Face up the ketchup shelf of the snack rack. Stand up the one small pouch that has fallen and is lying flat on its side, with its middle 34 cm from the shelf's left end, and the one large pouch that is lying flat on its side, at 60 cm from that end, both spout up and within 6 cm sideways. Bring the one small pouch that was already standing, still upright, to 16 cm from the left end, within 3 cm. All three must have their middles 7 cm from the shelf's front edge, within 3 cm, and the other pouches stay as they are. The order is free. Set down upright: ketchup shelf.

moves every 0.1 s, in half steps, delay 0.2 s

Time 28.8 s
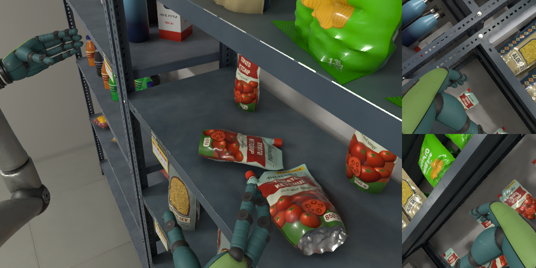C535 R504591338493483598593463500096t515488623i521606624m504606625r487607622l472604602e510684258 L421585452596483479482513403096t515512623i521394624m504394625r487393622l472396602e385682430

hold
Lt500501499i500498499
Lt500508497i500491496m500495498r500498499
Lt499515492i500484491m500490494r500492495l499495497
Lt501520487i500478485m500481487r500485490l499489492
Lt502517486m500481486r500483488l498482484
Lt500510491i500490490m500487490l499487487
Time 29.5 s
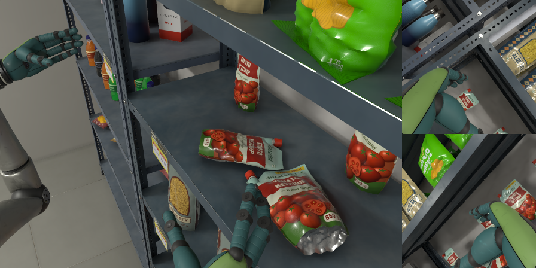C535 R504591338493483598593463500096t515488623i521606624m504606625r487607622l472604602e510684258 L421585452596483479482513403096t515519620i521389622m504389623r487391620l472395602e385682430

Lt499505494i500495494m500493494r500492494
Lt499501498r500494495l499496495
Lm500499499l499497496
L510504501499498504500
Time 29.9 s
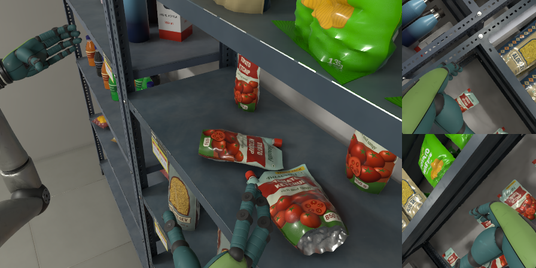C535 R504591338493483598593463500096t515488623i521606624m504606625r487607622l472604602e510684258 L421585452596483479482513403096t515536607i521371608m504371609r487374608l471379589e385682430

L529510504497494508500l499497496
L545516506498490512500
L559522506496486517500
L568524507495484519500
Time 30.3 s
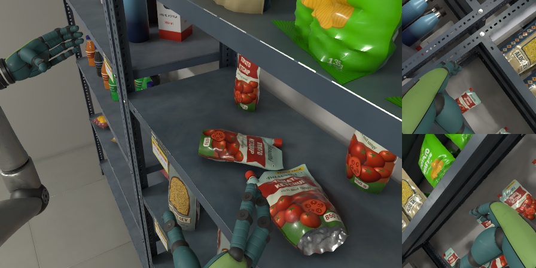C535 R504591338493483598593463500096t515488623i521606624m504606625r487607622l472604602e510684258 L424586452597485482483512402096t515536606i521370607m504369608r487369605l470378588e384682429

L580528509493482521500
L584530509493480523500
L586532510493480525500
L588532510491480525500
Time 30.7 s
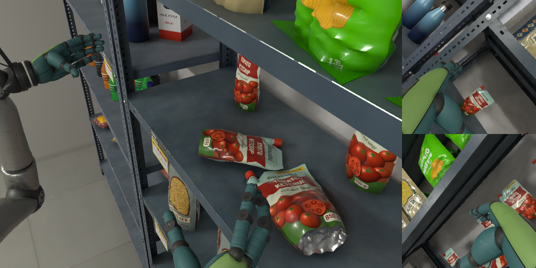C535 R504591338493483598593463500096t515488623i521606624m504606625r487607622l472604602e510684258 L439592455600499494494506400096t515536606i521370607m504370608r487369605l470377586e381680430

L588530510491480525500
L588530510493480525500
L588532512493480525500
L586532512493480523500
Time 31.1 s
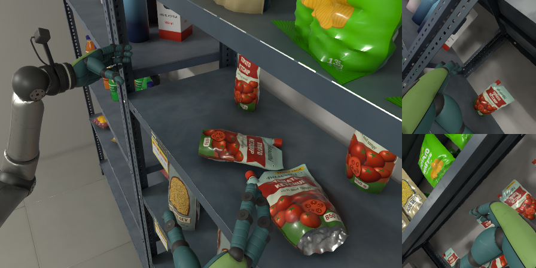C535 R504591338493483598593463500096t515488623i521606624m504606625r487607622l472604602e510684258 L459599458598518508509500400096t515536606i521370607m504370608r487369605l470377586e376668435

L588530512493480523500
L593528516493482525500
L591526518493482525500
L586526523495482523500
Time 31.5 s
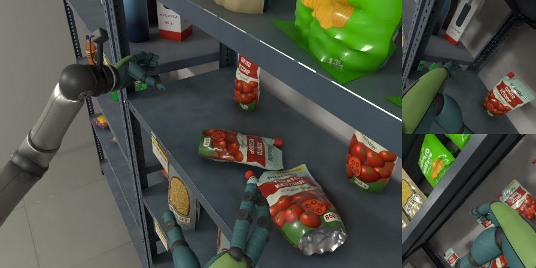C535 R504591338493483598593463500096t515488623i521606624m504606625r487607622l472604602e510684258 L478607462590537522525497403096t515536606i521370607m504370608r487369604l470377586e391658438

L580522527495484521500
L569518529496486517500
L561516530498488514500
L552514529498490512500e546474484
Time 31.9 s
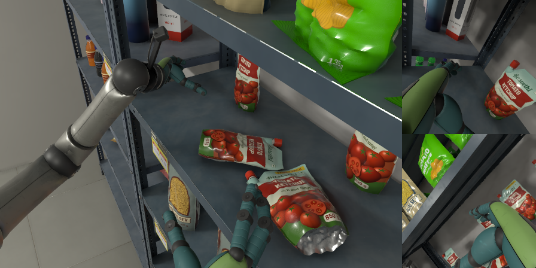C535 R504591338493483598593463500096t515488623i521606624m504606625r487607622l472604602e510684258 L496614468579553530537498407096t515536606i521370607m504370608r487369604l470377586e413653434

L544512526497490508500
L535508523497492506500
L529506518499494506500
L518504512499496504500
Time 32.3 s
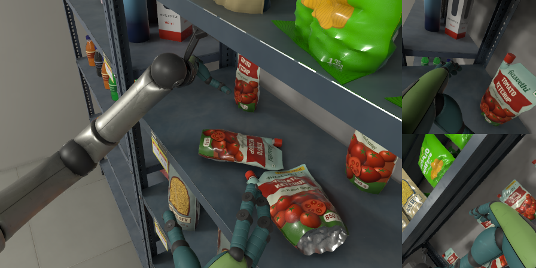C535 R504591338493483598593463500096t515488623i521606624m504606625r487607622l472604602e510684258 L508617474570562535545500411096t515536606i521370607m504370608r487369604l470377586e424647430

hold
L500500502
hold
Li500501501m500501501r500501501l500500499
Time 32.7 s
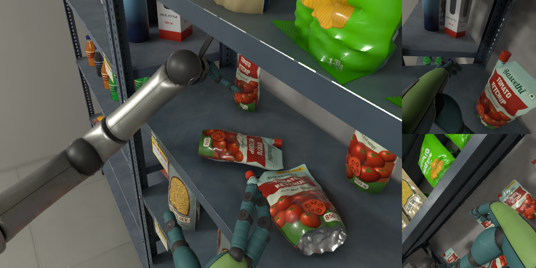C535 R504591338493483598593463500096t515488623i521606624m504606625r487607622l472604602e510684258 L512618477567565536548500412096t515536606i521370607m504370608r487369604l470377586e429645428

L509502505t500496505i500505505m500505505r500505504l502504505
L524506513500498500500
L539510517502496500500t500496504i500505504m500506504r500505504
L545512522502496500500t500497503i500505504m500505504r500504504
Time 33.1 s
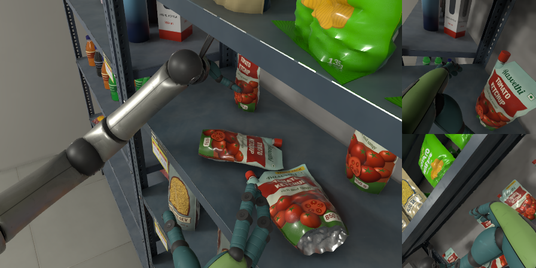C535 R504591338493483598593463500096t515488623i521606624m504606625r487607622l472604602e510684258 L513619478567565536548500412096t515534609i521373609m504372611r487372607l471380589e429645428

L548510524500496500500t500497502m500503502r500503503
L546508524t500497502r500502502
L541506523t500497501i500503501m500502500
L535502521502498498500t500499500i500501500m500501500
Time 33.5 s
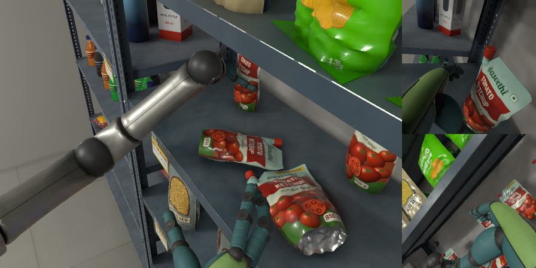C535 R504591338493483598593463500096t515488623i521606624m504606625r487607622l472604602e510684258 L523621483566565538550500413096t515530613i521378614m504378615r487377611l471381591e437641423

L528502516t500499501i500501501
L522502513t500496503i500503502m500501501
L513500508t500491505i500506503m500503502
L506500503t500492504i500505502
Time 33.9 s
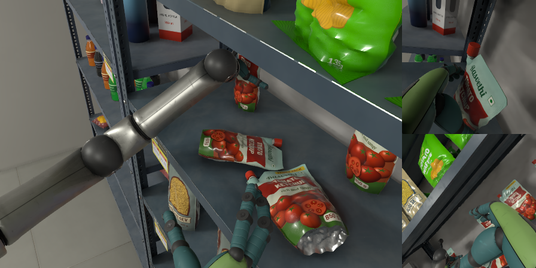C535 R504591337493483598593463500096t515488623i521606624m504606625r487607622l472604602e510684258 L531622487566564539551500414096t515528614i521380615m504379615r487377612l471382591e443635417

L502500500t500504498i500496498m500498500
Lt500507496m500497499
hold
Lt500499501i500502502m500503503r500503502l500502502
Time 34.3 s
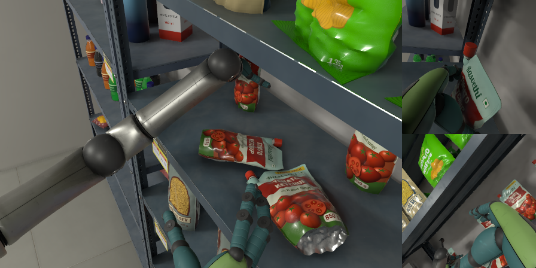C535 R504591338493483598593463500096t515488623i521606624m504606625r487607622l472604602e510684258 L532622488566564539551500414096t515524617i521382616m504380617r487377612l471382591e445634416

Lt500491505i500509506m500510506r500509506l500507506
Lt500489507i500513508m500513508r500512508l500511509
Lt500490505i500513507m500513506r500512507l500511508
Lt500494503i500513505m500512503r500512505l501510507
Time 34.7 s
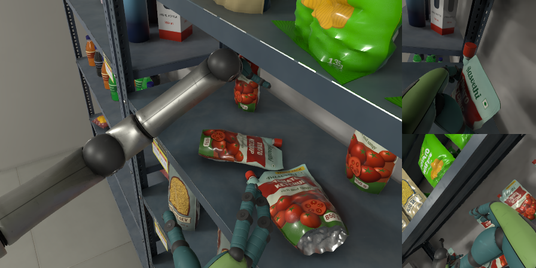C535 R504591338493483598593463500096t515488623i521606624m504606625r487607622l472604602e510684258 L532622488566564539551500414096t515522617i521384619m504385620r487383616l471386595e445634416

Lt500494503i500513504m500512502r500512502l501509506
Li500510502m500511501r500510501l501507504
Lt500491503i500508501m500513501r500512500l500506503
Lt500487502i500511500m500512500r500512500l500507503
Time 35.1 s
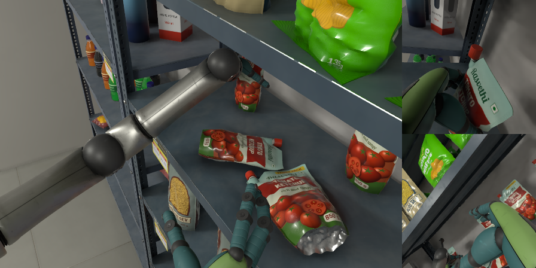C535 R504591338493483598593463500096t515488623i521606624m504606625r487607622l472604602e510684258 L532622488566564539551500414096t515515622i521399625m504399625r488399622l472399604e445634416

Li500513501m500512500r500512500l500503502
Lt501503499i500513500m500512499r500512500l500505502
Lt501501501i500503501m500503500r500506500l500508502
Lt501485502i500505500m500501499r500505500l500509502
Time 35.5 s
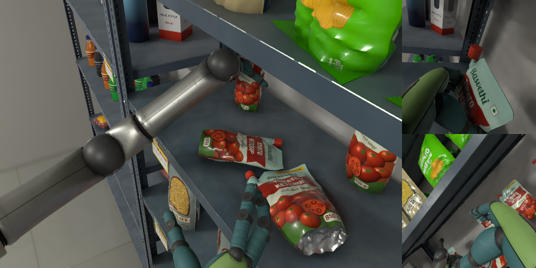C535 R504591338493483598593463500096t515488623i521606624m504606625r487607622l472604602e510684258 L532622488566564539551500414081t514506623i521410625m504411626r488410622l472405607e445634416

Lt501471503i500508500m500502500l500504500
Lt501467501i500513499m500505499l499499499
Lt500475500l499498498
L500498500t500479498i500512499m500507499r500507500l499501498
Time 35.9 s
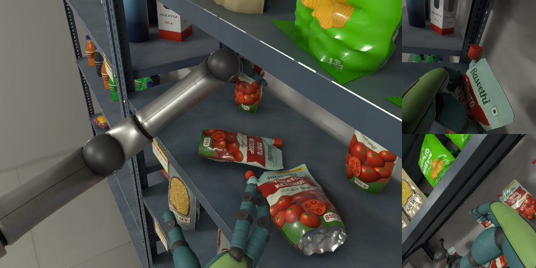C535 R504591338493483598593463500096t515488623i521606624m504606625r487607622l472604602e510684258 L532622488566564539551500414068t516497625i521414625m504414625r488413622l473417611e445634416

L492486499t500481497i500512499m500508499r500509500l500505499
L482472498t501481497i500513499m500509499r500510500l500506499
L465466497500500500500t501481497i500514499m500510499r500512500l500508500
L447466493t501486497i500512499m500509499r500512500l500508500e460508534
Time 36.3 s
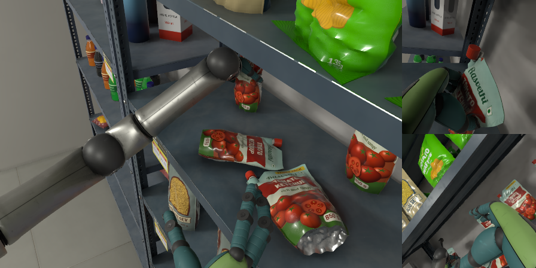C535 R504591338493483598593463500096t515488623i521606624m504606625r487607622l472604602e510684258 L531621488566564539551500414050t515485625i521421625m504419625r487417622l472419609e445633416

L426478492t500491499i500508500m500507500r500511499l500507500
L410488490t500494499r500503499l500506500
L404496489498502500500t500495500i500505500r501503499
L400498489t500495500i501504500l501504500
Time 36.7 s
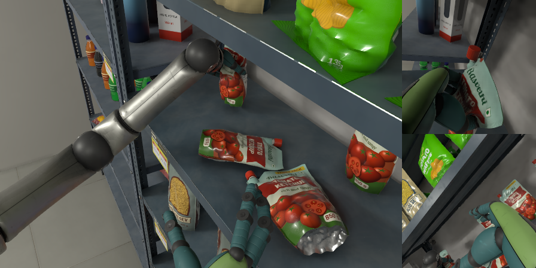C535 R504591338493483598593463500096t515488623i521606624m504606625r487607622l472604602e510684258 L518615486566564539551500414043t515484624i520426625m504426625r487425623l472427609e436636423

L400498489t500495500r500502499e421528539
L408498490500502502500t501495500i501503500m500502500e424520533
L416498491r500501499e433518525
L424498492t501494500e440514518
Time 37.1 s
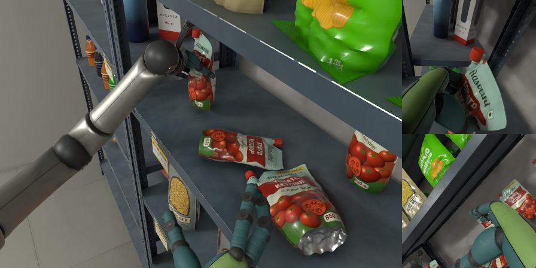C535 R504591338493483598593463500096t515488623i521606624m504606625r487607622l472604602e510684258 L496615484567564539550500414048t514489625i521426626m504426625r487424622l472430609e420645432

L434498493i500503499r500501500e448510515
L445498493498502500500t500494500r500501500e455506510
L457498496
L465498497m500502499r500501500
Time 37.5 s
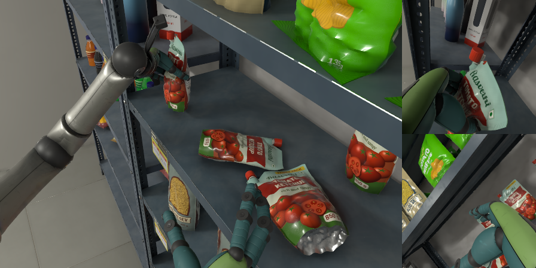C535 R504591338493483598593463500096t515488623i521606624m504606625r487607622l472604602e510684258 L481615482567564539550501413051t515491625i521425626m504426626r487422622l472430609e406648437

L481498496
hold
L500498500
hold
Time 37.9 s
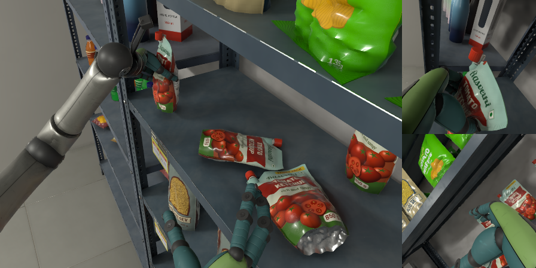C535 R504591338493483598593463500096t515488623i521606624m504606625r487607622l472604602e510684258 L475615481567564538549500413051t515492625i521425625m504426626r487422622l472430609e400650438

hold
hold
hold
L494508501
L490518503500500498500
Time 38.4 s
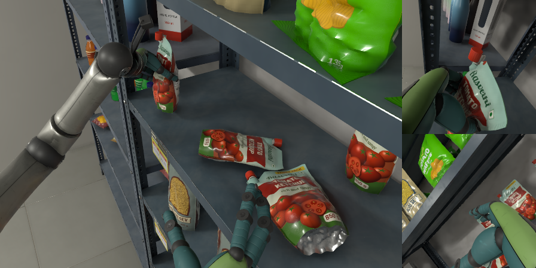C535 R504591338493483598593463500096t515488623i521606624m504606625r487607622l472604602e510684258 L475615481567564538549500413052t515492625i521425625m504425626r487422622l472430609e400650438

L490522503
L494520503
L496518501
L498512500
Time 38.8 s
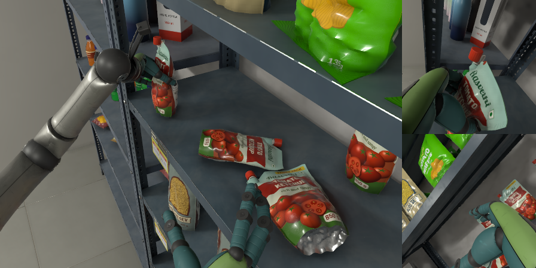C535 R504591338493483598593463500096t515488623i521606624m504606625r487607622l472604602e510684258 L473619482567563538549500413052t515492625i521425625m504425626r487422622l472430609e397652438

L498506500
L500502500
hold
hold
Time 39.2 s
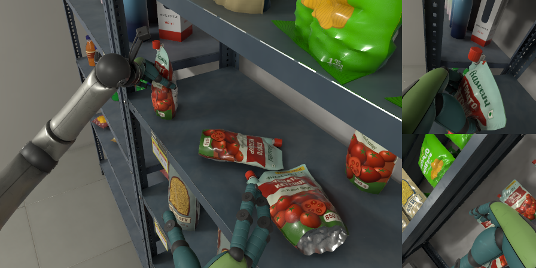C535 R504591338493483598593463500096t515488623i521606624m504606625r487607622l472604602e510684258 L473621482568563538549500413051t515492625i521425625m504425626r487422622l472430609e395654438

L500502500t500497500i500498500m500498500r500497500l500497500
Lt499517499i501478498m499477498r500480498l498479498
Lt500537489i500456488m500457490r500459489l495459488
Lt501539483i500456485m500452483r501458485l498453476
Lt499529480i500471486r501471487l499471481
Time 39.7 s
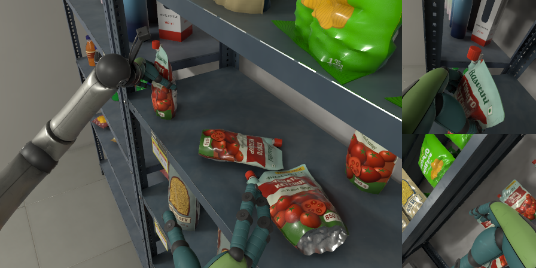C535 R504591337493483598593463500096t515488623i521606624m504606625r487607622l472604602e510684258 L473621482567563538549500413075t515502624i521411625m504412625r487410621l471417609e395654438

Lt499514489i500485490m500485491l502487488
Lt501506495i500493495m500495496r500493495l501494493
Lt501501499
hold
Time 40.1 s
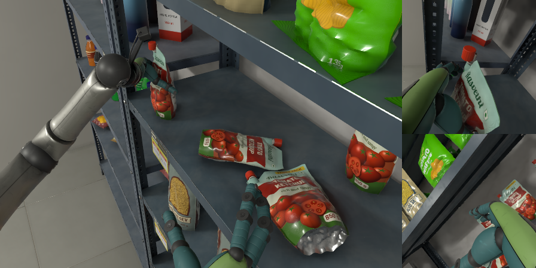C535 R504591338493483598593463500096t515488623i521606624m504606625r487607622l472604602e510684258 L473621482567564538549500413096t514537607i521373608m504371609r488373607l469378587e395654438

hold
hold
hold
hold
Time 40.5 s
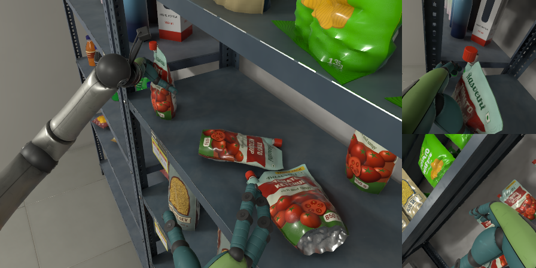C535 R504591338493483598593463500096t515488623i521606624m504606625r487607622l472604602e510684258 L473621482567564538549500413096t515537606i521370607m504370608r488369604l469375584e395654438

hold
hold
hold
hold
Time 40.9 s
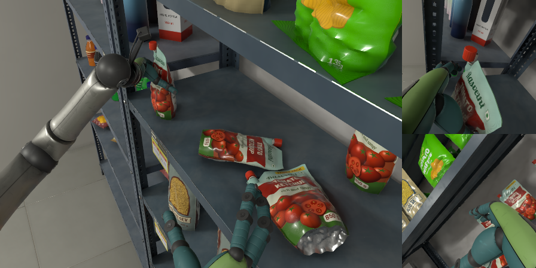C535 R504591338493483598593463500096t515488623i521606624m504606625r487607622l472604602e510684258 L473621482567564538549500413096t515537606i521370607m504370608r488369604l469375584e395654438

hold
hold
hold
hold
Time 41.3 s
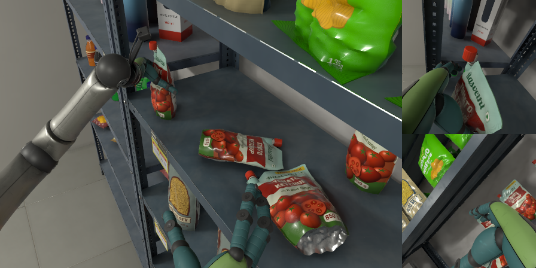C535 R504591338493483598593463500096t515488623i521606624m504606625r487607622l472604602e510684258 L473621482567564538549500413096t515537606i521370607m504370608r488369604l469375584e395654438

hold
hold
L488498484500502500500
L475494467500506500500
L465492454500510500500e460496503
